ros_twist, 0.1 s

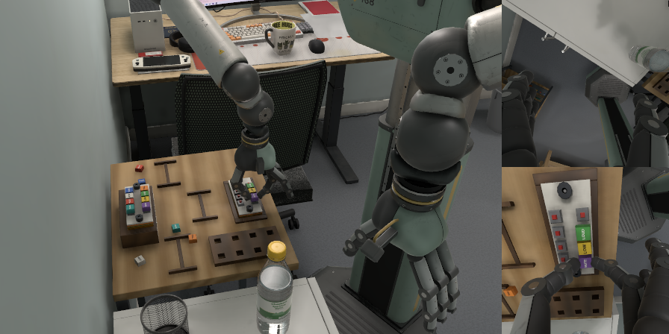R 329 -155 865, 0 0 -100, -89 46 0, 12, tips 0 -16 145, 23 82 143, 0 15 147, -23 82 142. L 484 309 1095, 0 0 -100, 0 -100 0, 126, tips 0 76 145, 23 -74 147, 0 -74 147, -23 -74 147. Camera 935 525 1629, -53 -60 -60, -76 65 1

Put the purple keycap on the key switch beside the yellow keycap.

right_twist: {linear: {x: 0.000, y: 0.000, z: 0.000}, angular: {x: 0.00, y: 0.00, z: 0.00}}
right_gripper: {position: 0.000}
right_thumb: {thumb_x: 0.000, thumb_y: -0.025, thumb_z: 0.005}
right_index: {index_x: 0.000, index_y: 0.000, index_z: 0.000}
right_middle: {middle_x: 0.000, middle_y: 0.041, middle_z: 0.010}
right_ring: {ring_x: 0.000, ring_y: 0.000, ring_z: 0.000}
left_twist: {linear: {x: 0.000, y: 0.000, z: 0.000}, angular: {x: 0.00, y: 0.00, z: 0.00}}
left_gripper: {position: 0.126}
left_thumb: {thumb_x: 0.000, thumb_y: 0.000, thumb_z: 0.000}
left_index: {index_x: 0.000, index_y: 0.000, index_z: 0.000}
left_middle: {middle_x: 0.000, middle_y: 0.000, middle_z: 0.000}
left_ring: {ring_x: 0.000, ring_y: 0.000, ring_z: 0.000}
